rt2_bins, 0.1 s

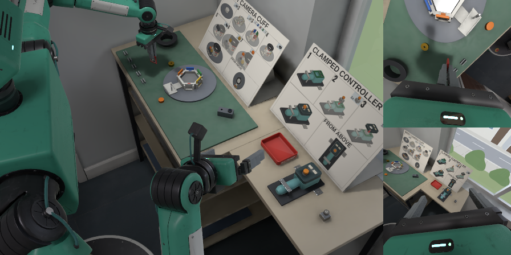R 498 -174 1315, 70 54 -48, 72 -56 42, 110. L 433 637 969, -1 -1 -100, -77 -64 1, 4. Base. Camera 310 -668 2023, 13 64 -76, 97 -25 -4

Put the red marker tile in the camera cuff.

0 128 128 128 128 128 128 0 140 113 129 128 128 145 255 128 128 128
